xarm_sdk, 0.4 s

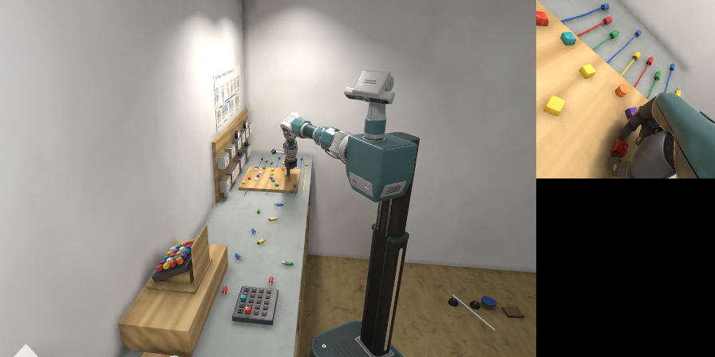R -33 -832 37, -1 0 -100, -46 -89 0, 16, tips 15 25 125, 15 69 125, 6 44 74, -10 40 66, -22 39 60. Base. Camera 942 1001 866, -38 -84 -39, -91 42 0
arm.set_servo_cartesian([-33.0, -831.5, 36.6, 179.9, 0.5, -27.5])
arm.set_gripper_position(143)
arm.move_thumb(14.8, 25.1, 124.6)
arm.move_index(15.4, 68.7, 125.4)
arm.move_middle(6.2, 43.7, 74.1)
arm.move_ring(-9.8, 40.4, 66.2)
arm.move_little(-21.5, 38.8, 59.6)
base.move(0.0, 0.0, 0.0)

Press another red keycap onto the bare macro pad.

arm.set_servo_cartesian([-31.9, -830.0, 37.8, 179.9, 0.4, -27.5])
arm.set_gripper_position(141)
arm.move_thumb(15.0, 25.3, 124.6)
arm.move_index(15.2, 68.9, 125.3)
arm.move_middle(5.8, 43.8, 73.6)
arm.move_ring(-9.8, 40.5, 65.6)
arm.move_little(-20.6, 39.0, 59.9)
base.move(-0.2, -0.1, 0.0)
